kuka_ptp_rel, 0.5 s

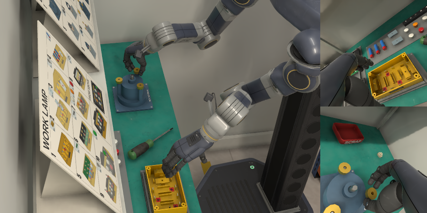R joints 47 30 -69 110 -8 -111 71, 452 -257 883, -1 0 -100, 59 -80 0, 27, tips 15 23 125, 24 65 125, 6 65 125, -10 40 66, -21 39 59. L joints -49 39 76 125 -18 -100 -44, 426 247 939, 0 0 -100, -100 0 0, 96, tips 15 12 123, 21 -106 124, 4 -106 125, -13 -107 122, -28 -104 102. Torso joints 581. Base. Camera 794 1168 2146, -21 -68 -70, -96 27 3

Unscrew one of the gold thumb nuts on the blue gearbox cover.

R: PTP_REL {A1 24.41, A2 -1.30, A3 -10.91, A4 6.50, A5 18.49, A6 22.92, A7 -37.65}
R: GRIP(0.0)
R: SET_thumb({thumb_x 5.5, thumb_y 46.0, thumb_z -22.4})
R: SET_index({index_x -3.2, index_y -19.9, index_z -8.3})
R: SET_middle({middle_x -0.9, middle_y -19.6, middle_z -10.2})
R: SET_ring({ring_x 0.0, ring_y 0.0, ring_z -3.9})
R: SET_little({little_x 0.5, little_y 0.0, little_z -3.7})
L: PTP_REL {A1 -0.07, A2 0.03, A3 -0.09, A4 -0.12, A5 -0.13, A6 0.11, A7 0.11}
SET_base({forward -0.3, left 0.1, turn_left 0.00})
